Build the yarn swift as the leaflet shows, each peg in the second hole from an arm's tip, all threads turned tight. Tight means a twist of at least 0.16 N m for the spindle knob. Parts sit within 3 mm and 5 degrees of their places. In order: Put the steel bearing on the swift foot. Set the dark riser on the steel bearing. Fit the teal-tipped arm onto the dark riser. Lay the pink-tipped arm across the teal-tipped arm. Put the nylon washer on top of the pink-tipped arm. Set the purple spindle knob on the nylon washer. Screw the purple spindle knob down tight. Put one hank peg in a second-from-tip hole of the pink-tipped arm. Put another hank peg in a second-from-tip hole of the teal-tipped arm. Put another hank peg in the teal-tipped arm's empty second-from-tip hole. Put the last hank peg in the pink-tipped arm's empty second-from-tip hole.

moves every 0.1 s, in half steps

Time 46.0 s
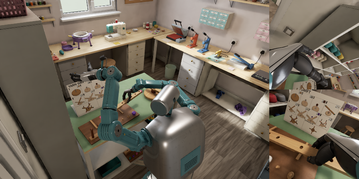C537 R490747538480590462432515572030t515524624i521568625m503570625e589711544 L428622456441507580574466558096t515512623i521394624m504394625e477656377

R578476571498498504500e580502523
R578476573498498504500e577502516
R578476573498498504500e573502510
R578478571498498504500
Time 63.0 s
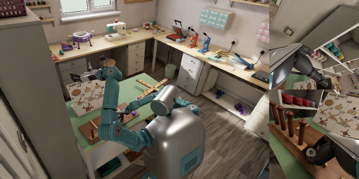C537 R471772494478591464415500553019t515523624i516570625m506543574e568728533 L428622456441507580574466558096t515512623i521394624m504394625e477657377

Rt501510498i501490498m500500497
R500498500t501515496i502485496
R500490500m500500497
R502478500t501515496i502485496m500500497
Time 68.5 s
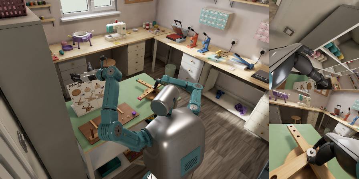C537 R558752598459591508520500598017t515525624i515569625m506545563e641717543 L428622456441507580574466558096t515512623i521394624m504394625e477657377

Rt500505499i501495499
Rt500499500i500501500
Rt500499500
Rt500498500i500501500
Rt500498500i500502500
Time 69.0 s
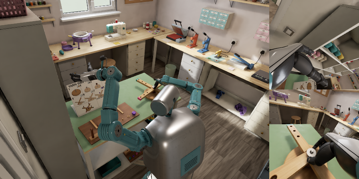C537 R558752598459591509520500598020t515523624i515571625m506545563e641717543 L428622456441507580574466558096t515512623i521394624m504394625e477657377

Rt500497500i500502500
Rt500497500i500502500
Rt500497500i500501500
R504496500t500491500i500505500m500499504
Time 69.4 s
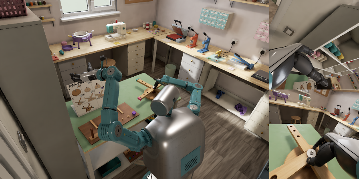C537 R558752598459591509520500598024t515521624i515573625m506545563e641717543 L428622456441507580574466558096t515512623i521394624m504394625e477657377

R510490499t500491500i500505500m500498507
R518474496t500494500m500499509
R525460490500496500500t501500500
R516456475500490498500m500501504
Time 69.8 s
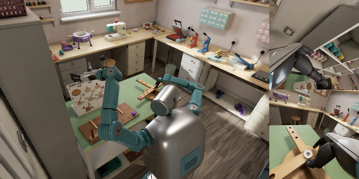C537 R562746597459591508519500598033t515513624i515578625m506543572e645716542 L427622456441507580574466558096t515512623i521394624m504394625e477657377

R499458460502486496500t500502500
R479464442503478492500m500500502
R460468426505472490500
R448478421505468488500
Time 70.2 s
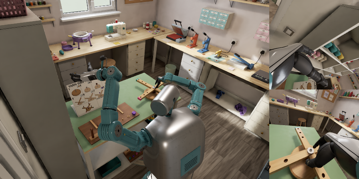C537 R558738585462592505504496600031t515515624i515578625m506543574e645713542 L428622456440507580574466558096t515512623i521394624m504394625e477657377

R446486423505466488500e475482510
R446490427505466488500
R448494431503466490500
R447498433503466490500
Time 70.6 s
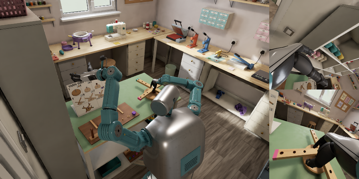C537 R547736568470595500478493597031t515515624i515578625m506543574e638710544 L428622456440507580574466558096t515512623i521394624m504394625e477657377

R447500435505466488500
R447502437505466488500
R447504439505466490500e453490510
R447508439505464490500e451488508
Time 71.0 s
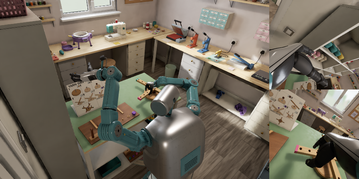C537 R535737554478598497454493588031t515515624i515578625m506543574e628708547 L427622456440507580574466558096t515512623i521394624m504394625e477657377

R445510437505464490500e445488505
R445512437505466490500
R445516435505466488500
R443522435505466488500
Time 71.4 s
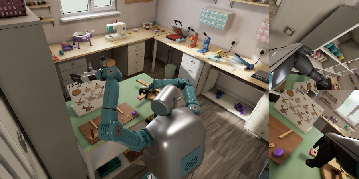C537 R524739541488599497431494573031t515515624i515578625m506543574e615707548 L428622456440507580574466558096t515512623i521394624m504394625e477656377

R439526435505466490500
R439534433505468490500
R441544435505470490500e428508492
R452554448505474492500e443514491
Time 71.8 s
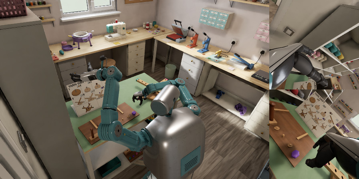C537 R511747526497600498416498554031t515515624i515578625m506543574e599708547 L428622456440507580574466558096t515512623i521394624m504394625e477656377

R469556465502478494500
R484546481500486496500
R495530492500494500500
R500516498
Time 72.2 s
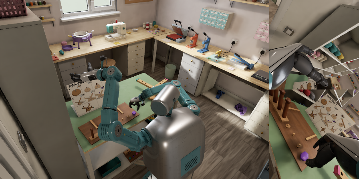C537 R507757521500600500410500544031t515515624i515578625m506543574e593712546 L428622456440507580574466558096t515512623i521394624m504394625e477656377

hold
R500502500500500500500
hold
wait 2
R500506502
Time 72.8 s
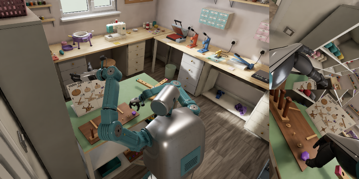C537 R507758521500600500410500544031t515515624i515578625m506543574e594713546 L428622456441507580574466558096t515512623i521394624m504394625e477656377

R500514502
R500526502
R500536500500498500500
R500542500
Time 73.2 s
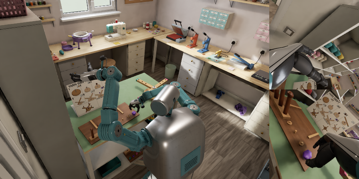C537 R507764521500600500410500543031t515515624i515578625m506543574e594716546 L428622456441507580574466558096t515512623i521394624m504394625e477656377

R500542502t500503500i500497500
R498532502t500505500i500495500
R498520502
R500508500t500504500i500495500
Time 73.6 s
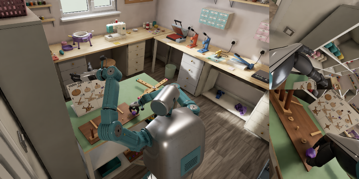C537 R506770522500600500410500543025t515519624i515574625m506543574e594721546 L428622456441507580574466558096t515512623i521394624m504394625e477656377

Rt500503500i500495500
Rt500503500i500495500
Rt500503500i500495500
Rt500500501i500499500
Rt501507499i501493498m500500498
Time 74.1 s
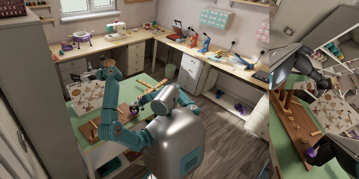C537 R506770522500600500410500543021t515521624i515570626m506543574e594721546 L428622456441507580574466558096t515512623i521394624m504394625e477656377

R500502500t501515497i502486496m500500497
Rt502520495i503482495m500500497e502492502
Rm500500497
R500500500t501519495i502481495m500500497
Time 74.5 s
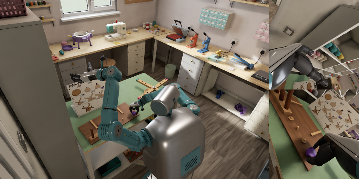C537 R507770522500600500410500543018t515523624i516569625m506543571e594720546 L428622456441507580574466558096t515512623i521394624m504394625e477657377

R500498500m500500497
R500490500t502519495m500500497
R500478502
R503458508500502500500m500500497
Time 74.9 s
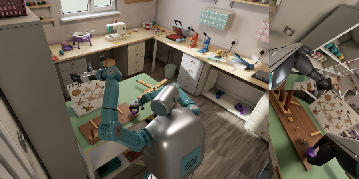C537 R506768522500600500410500543018t515523624i515569625m506543567e594718546 L428622456441507580574466558096t515512623i521394624m504394625e477657377

R513444517500506500500
R527436536500510500500m500500497
R539436556500516500500
R548440568500520500500
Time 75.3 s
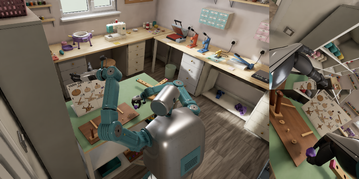C537 R512755529499600500413500550018t516523624i515569625m506543564e601712547 L428622456441507580574466558096t515512623i521394624m504394625e477657377

R554448575500520498500t501519495m500501499e562472505
R556456579500522498500e562478503
R557462581500524500500e558480499
R559466583500524500500
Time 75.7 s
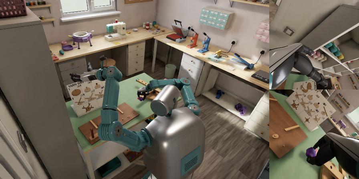C537 R524745546500600499423500563019t516523624i515569625m506544563e614707548 L427622456441507580574466558096t515512623i521394624m504394625e477657377

R559470583500524500500
R559474583500524500500
R559476583500524498500
R559478585502522498500
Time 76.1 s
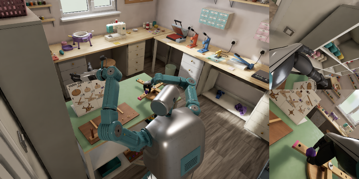C537 R537739564500600499435500576019t516523624i515569625m506544563e625706547 L428622456441507580574466558096t515512623i521394624m504394625e477657377

R561484585502522500500
R561488585500522500500e533496493
R561492585500520500500e529494492
R561496585500516500500
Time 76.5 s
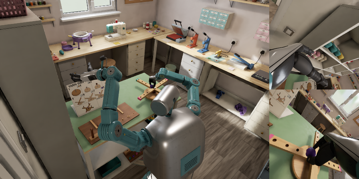C537 R550736583499600499448500586019t516523624i515569625m506544563e632706545 L427622456441507580574466558096t515512623i521394624m504394625e477657377

R559500581502512500500
R552508571
R543512558
R529512541
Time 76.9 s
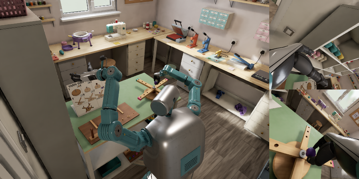C537 R562737599499600500453500588019t516523624i515569625m506544563e636708545 L428622456441507580574466558096t515512623i521394624m504394625e477657377

R516508523
R507504511
hold
hold
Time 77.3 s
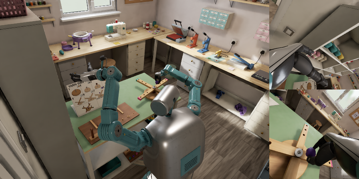C537 R564738602499600500453500588019t516523624i515569625m506544563e637709544 L428622456441507580574466558096t515512623i521394624m504394625e477657377

Rt500519495m500501500
hold
hold
R492502497
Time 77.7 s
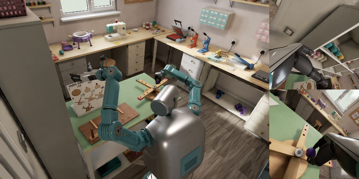C537 R564738602499600500453500588019t515523624i515569625m506545563e637709544 L428622456441507580574466558096t515512623i521394624m504394625e477657377

R485504493
R475510488
R471516486
R477522488
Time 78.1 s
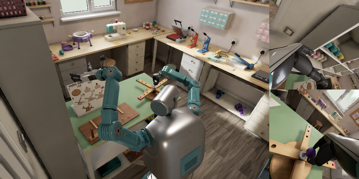C537 R559741599499600500453500588019t515523624i515569625m506545563e634710545 L428622456440507580574466558096t515512623i521394624m504394625e477657377

R487524493
R496522498
R500516500
R500508500
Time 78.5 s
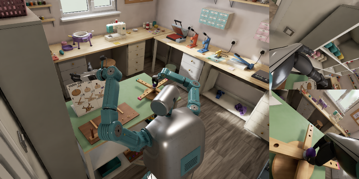C537 R558745599499600500453500588019t515523624i515569625m506545563e634711546 L428622456441507580574466558096t515512623i521394624m504394625e477657377

R500502500
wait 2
R500502500498516500500e494490501
R500502500498532500500
R500502500500538498500
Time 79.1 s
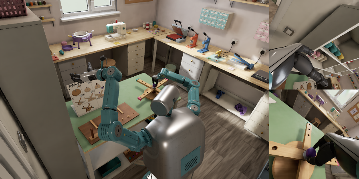C537 R558745599499600499463500593019t514523624i515569625m506545563e633710546 L427622456441507580574466558096t515512623i521394624m504394625e477657377

R500502500500540498500
R500502500500540500500
R500502500500536500500t502514497i502485496
R500502502500522500500t501505499i501495499
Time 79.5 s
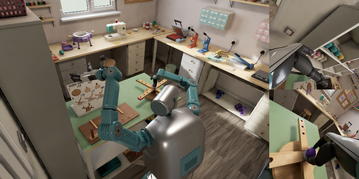C537 R558745598499600500491500600019t514523624i515569625m506545563e628709547 L428622456440507580574466558096t515512623i521394624m504394625e477657377

Rt500499500i500501500
Rt500499500i500502500
Rt501499500i500502500
Rt501499500i500502500
R500500500t501496500i500505500m500499502
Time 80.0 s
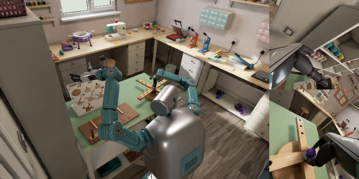C537 R558745599499600500495500600024t514519624i515572625m506545563e627709547 L428622456441507580574466558096t515512623i521394624m504394625e477657377

Rt501496500i500505500m500499505
Rt501497500m500498507
Rt501500500m500499507
Rm500500506
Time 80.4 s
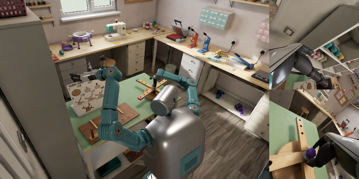C537 R558745599499600500494500600028t515517624i515576625m506543571e627709547 L428622456441507580574466558096t515512623i521394624m504394625e477657377

hold
hold
R483500485m500500501
R474500472
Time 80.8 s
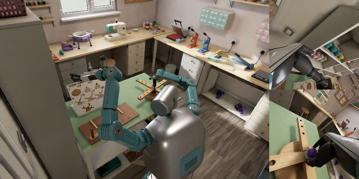C537 R556745597499600500494500600028t515517624i515577625m506544574e626709547 L428622456441507580574466558096t515512623i521394624m504394625e477657377

R510500481500496500500
R552502500500492500500e553500488
R550502530500492498500i500495500
R512500549500492500500i500494500
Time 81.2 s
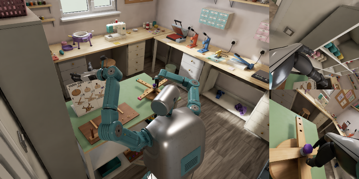C537 R562745599500600500489500599028t515517624i515577625m506544574e632709546 L428622456441507580574466558096t515512623i521394624m504394625e477656377

R461502535498490500500i500499500
R434500502500490500500
R451498466502490500500
R490500449502492500500t508509501
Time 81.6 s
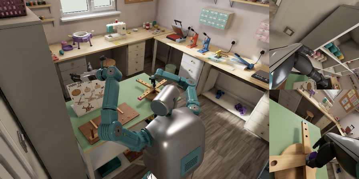C537 R553746597500600500482500598029t514515624i515576625m506544574e625709547 L427622456440507580574466558096t515512623i521394624m504394625e477656377

R541502469500492500500t503504500
R566500504500492502500t501501500e563498485
R547502536498492500500t499500500e531498493
R504498550500490500500i500495500
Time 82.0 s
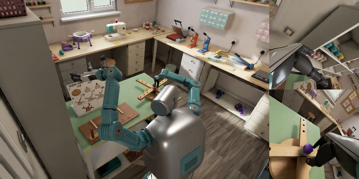C537 R562746600500600500475500597028t516518624i515577625m506544574e635710545 L428622456441507580574466558096t515512623i521394624m504394625e477657377

R455500528500490500500i500499500
R434500492500492500500
R457500458500492500500t505503500
R496500450502490500500t508508500
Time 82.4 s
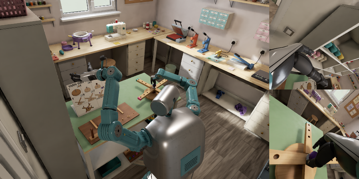C537 R553746597500600500469501595029t514516624i515576625m506544574e628710547 L427622456440507580574466558096t515512623i521394624m504394625e477657377

R544500476500490500500t503504500
R565500512500492502500t500501500
R542502544498492500500e525498492
R496502552498492500500i499494500
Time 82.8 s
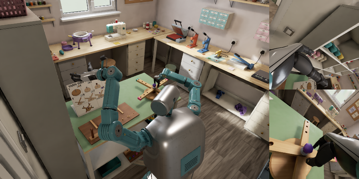C537 R562746601500600499462500592028t515518624i515577626m506544574e636711545 L428622456441507580574466558096t515512623i521394624m504394625e477657377

R452500522500492500500i500499500
R435500483500490500500
R462498453502490500500
R502500448502492500500t508508500
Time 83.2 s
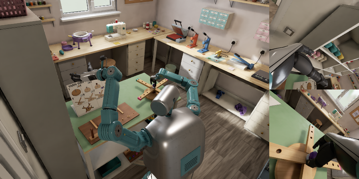C537 R554746596500600500456500590029t514516624i515576626m506544574e630710546 L427622456440507580574466558096t515512623i521394624m504394625e477657377

R548502482500492500500t503504500
R564500521500490502500t501501500
R536502547498492500500t499500500
R490500549498492500500i499494499
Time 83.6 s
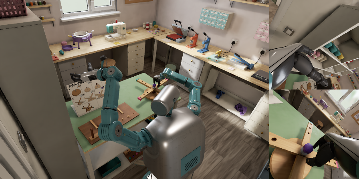C537 R562746601500600499450500586027t515518624i515577626m506544574e637712544 L428622456441507580574466558096t515512623i521394624m504394625e477657377

R449500516500490500500i500499500e455492512
R438500475502490500500e465490509
R470498447502492500500
R512500449500492500500t508508500
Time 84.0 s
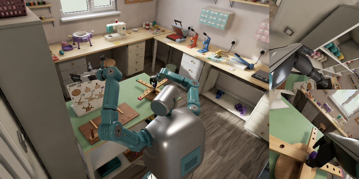C537 R554746596500600500444500583029t514516624i515576626m506544574e632711546 L427622456440507580574466558096t515512623i521394624m504394625e477657377

R549502488500492502500t503503500
R560502529500490502500t501501500
R530502553498492498500t499500500
R482500549498492500500i499493499
